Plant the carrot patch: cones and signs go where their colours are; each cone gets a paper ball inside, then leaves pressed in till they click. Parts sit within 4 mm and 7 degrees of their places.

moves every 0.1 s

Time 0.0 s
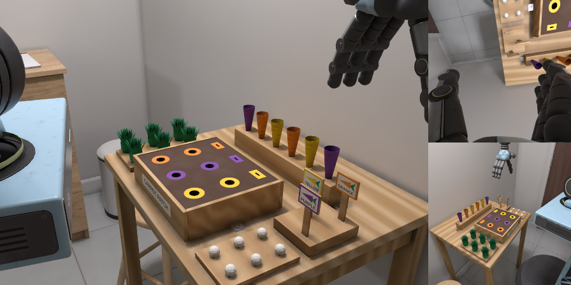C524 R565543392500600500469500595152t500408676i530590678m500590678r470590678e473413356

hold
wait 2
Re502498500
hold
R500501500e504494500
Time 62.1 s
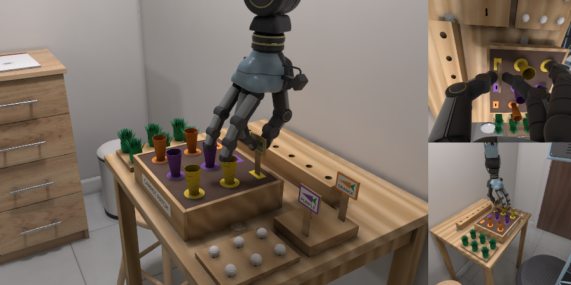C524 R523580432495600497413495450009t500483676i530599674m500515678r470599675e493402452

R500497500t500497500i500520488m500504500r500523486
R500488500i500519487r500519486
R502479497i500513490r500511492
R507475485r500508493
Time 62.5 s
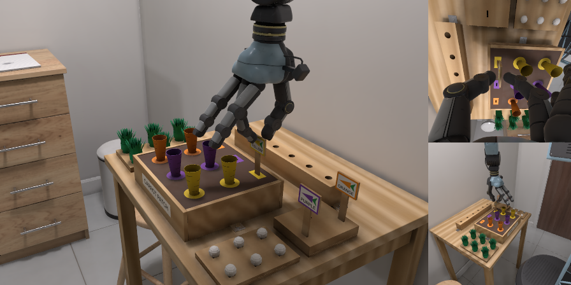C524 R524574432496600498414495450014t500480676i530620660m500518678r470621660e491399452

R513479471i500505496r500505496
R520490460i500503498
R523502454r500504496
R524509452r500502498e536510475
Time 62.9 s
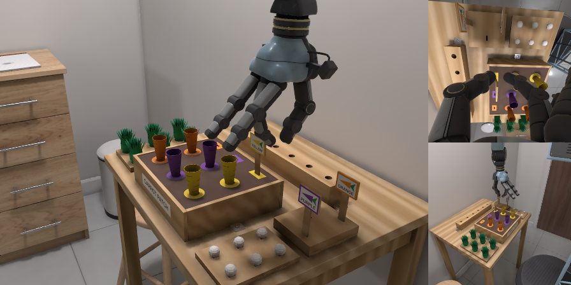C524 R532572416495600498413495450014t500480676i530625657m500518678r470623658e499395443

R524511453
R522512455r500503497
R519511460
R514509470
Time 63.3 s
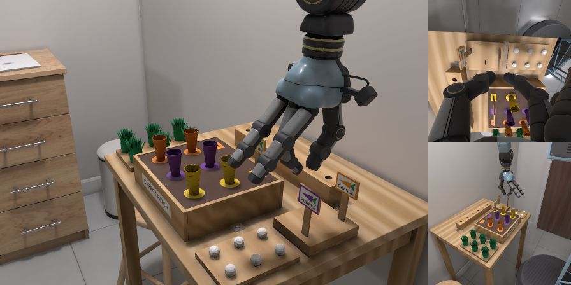C524 R540576398495600498413495450014t500480676i530624657m500518678r470622659e512400433

R509506481
R504502492
hold
R500500500
hold
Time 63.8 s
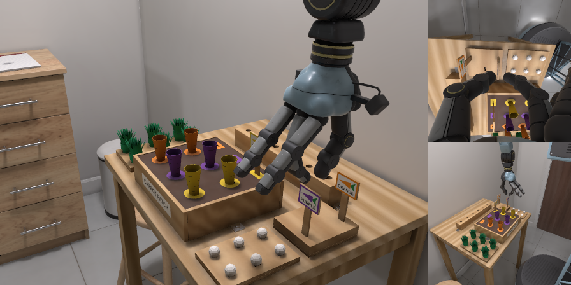C524 R542577395495600498413495450014t500480676i530624657m500518678r470622659e516402430

hold
R500505500
R499513500
R499520500
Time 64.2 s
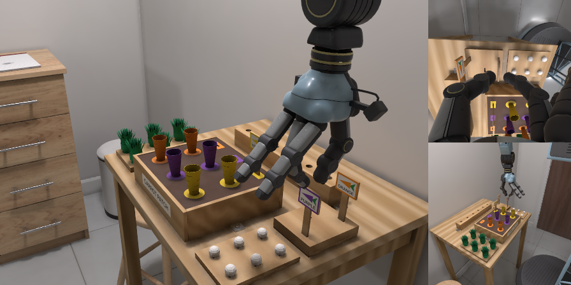C524 R542581395495600497413495450014t500480676i530624657m500518678r470622659e517404430

R499523500
R500520500
R500515500m500499500r500503497
R501508500t500504500m500496500
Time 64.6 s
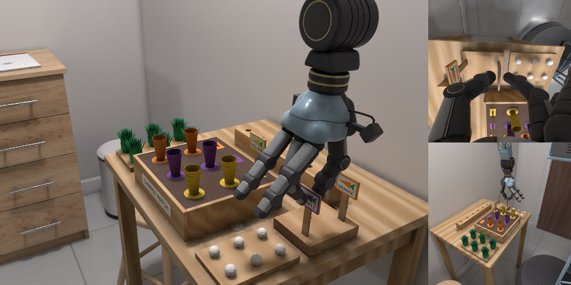C524 R542588395495600497414495450014t500480676i530624657m500517678r470622659e520410429

R500504500t500505500m500495500
Rm500495500r500503497
Rt500505500m500495500
Rt500505500m500495500
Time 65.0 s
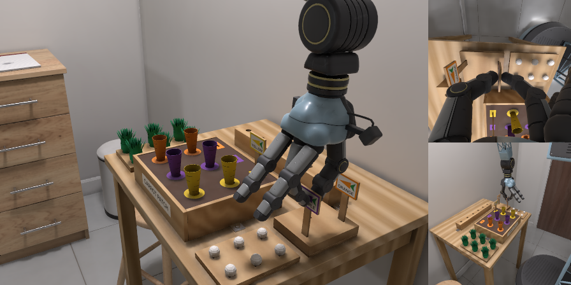C524 R542589395495600497413495450003t500486676i530624657m500512678r470621660e521411429

Rm500495500
Rt500501500m500498499
Rt500504498i500497502m500492496r500502498
Rt500507496i500493506m500487493r500498502
R500497500t500509496i500493506m500485493r500494505
R500487500t500509496i500492506r500492506
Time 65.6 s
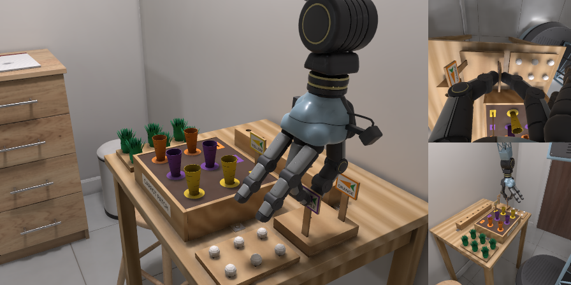C524 R542588395495600497413495450000t500487675i530619662m500510678r470619662e521411429

R500474500i500492506r500492506
R499460501i500492506r500493505
R498450504i500492505r500494504
R496444509i500492505r500495503
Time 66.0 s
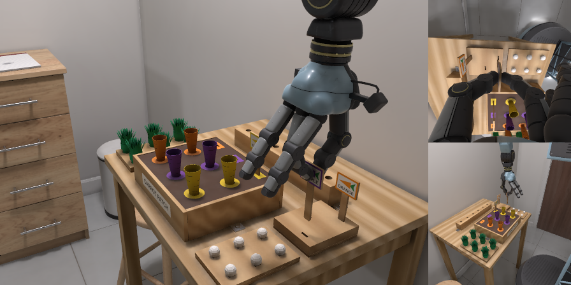C524 R541574396496600498413495450000t500488675i530610668m500510678r470610669e514398430

R493444513i500492505
R490447519i500492505r500496502
R487451525i500493504r500495502
R484456533
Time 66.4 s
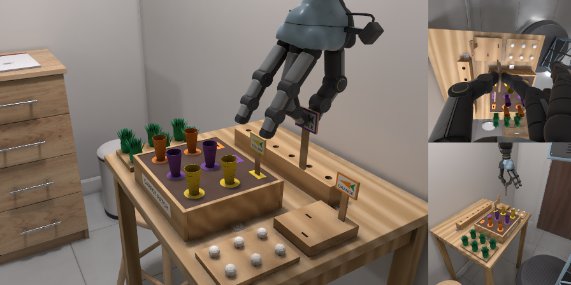C524 R538552403496600498413495450000t500488675i530601674m500510678r470604672e497381435

R480463539r500495503
R477474545i500498501r500494503
R475485548
R474497550
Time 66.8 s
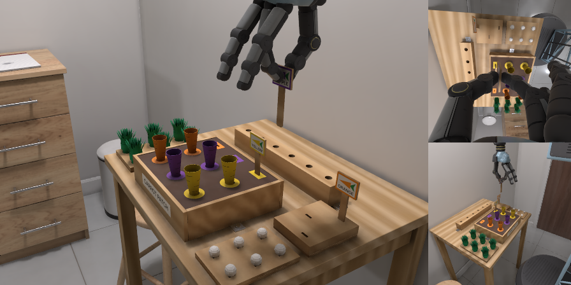C524 R529541420496600498413495450000t500488675i530598675m500510678r470597675e477373443

R474507550r500497501e464509527
R475519548e473518527
R478529544e483524526
R482538538e495529523
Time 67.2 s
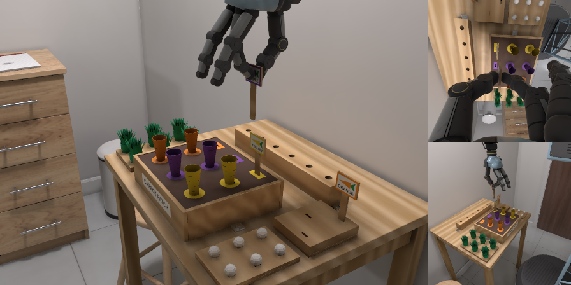C524 R519547439495600497413495450000t500488675i530598676m500510678r470594676e465379454

R484544530e503532521
R487548522e511535517
R492545515e515533513
R496535508e515526508
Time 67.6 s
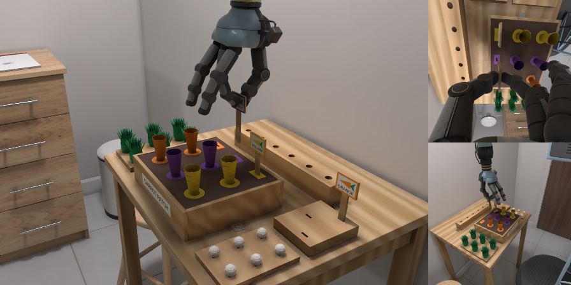C524 R514566449495600497414494450000t500488675i530598676m500510678r470594676e467393462

R498522504e512516503
R499511501e508507500
Re504501499
hold
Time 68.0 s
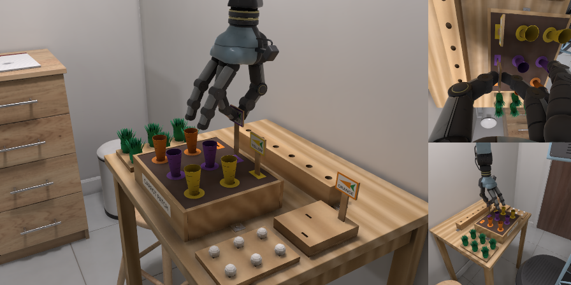C524 R513572451495600497413495450000t500488675i530598676m500510678r470594676e470398463

hold
R500502500
R499505500
R499507500
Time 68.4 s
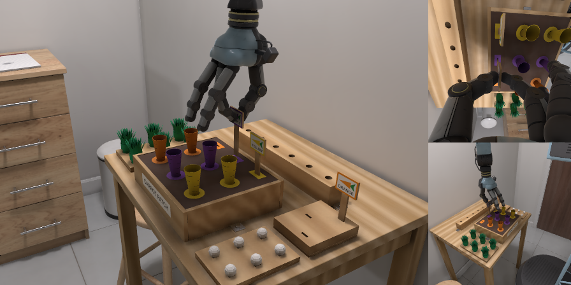C524 R513573451495600498413495450000t500488675i530598676m500510678r470594676e470398463

R500507500
R500507500
R500508499
hold
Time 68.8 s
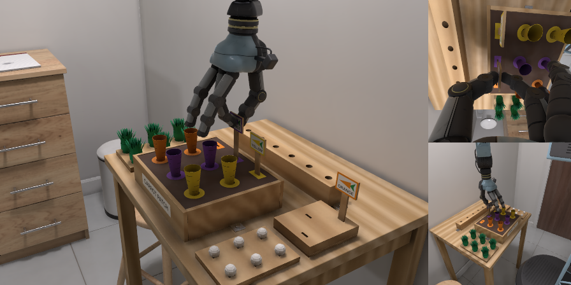C524 R513576451495600497413495450000t500488675i530598676m500510678r470594676e472401463

hold
hold
R500500500
hold
R500502500
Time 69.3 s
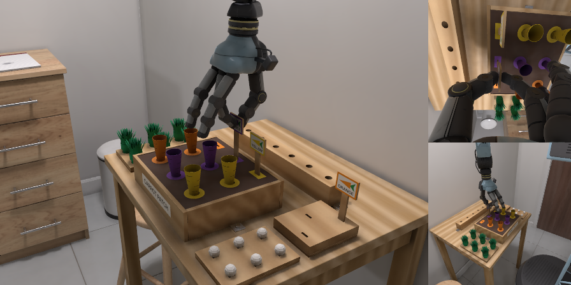C524 R513576451495600498413495450000t500488675i530598676m500510678r470594676e472401463

R500506500
R500508500
R500508500
R500506499t500505498m500493497
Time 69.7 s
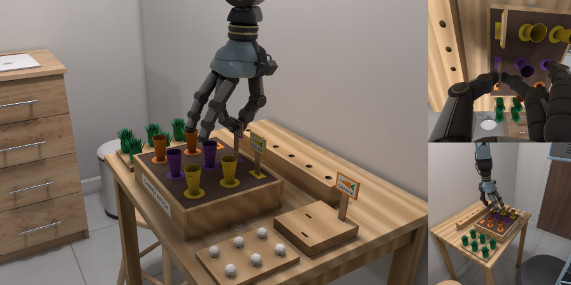C524 R513579451495600497413495450000t500488675i530598676m500510678r470594676e474403464

R500504499t500501500m500499500
Rt500499500m500501500
hold
Rt500498500m500500499
Rm500501500
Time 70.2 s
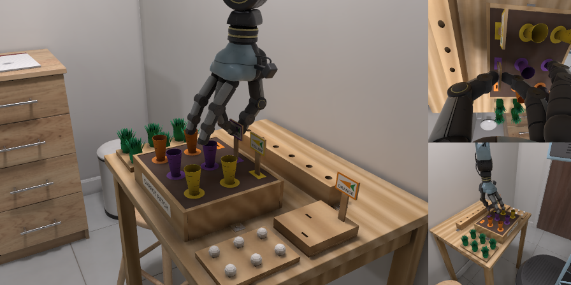C524 R513580451495600498413495450003t500486676i530598676m500512678r470594676e474404464

Rt500494500i500502499m500505500r500502499
Rt500494500i500514492m500506500r500515492
Rt500496500i500520487r500520489
R500492500t500498500i500520487r500522486
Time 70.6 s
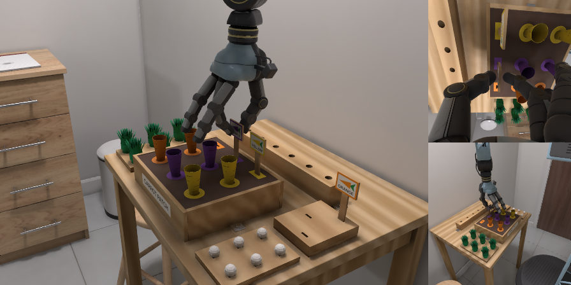C524 R513580451495600497413495450013t500481676i530612667m500517678r470609669e474404464

R500482500i500513491r500517488
R507473494i500509493r500511491
R517470484i500505495r500507494
R529477473
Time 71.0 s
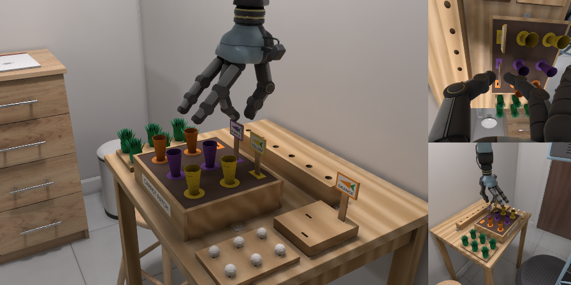C524 R517569447496600498413495450014t500481676i530622660m500518678r470623658e472397461

R537488466i500503497r500502498
R540499462i500505496
R541504462i500505496
R541507462i500505496
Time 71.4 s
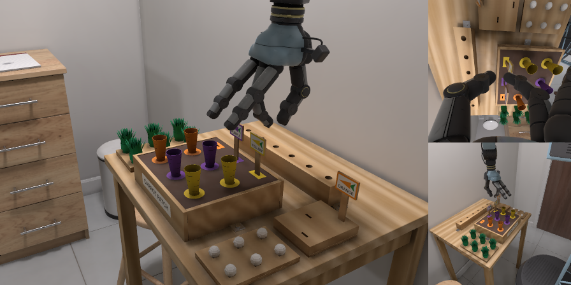C524 R533569432495600498413495450014t500481676i530624658m500518678r470624657e485397454

R541508461i500501499
R541509462
R540511462
R539511464
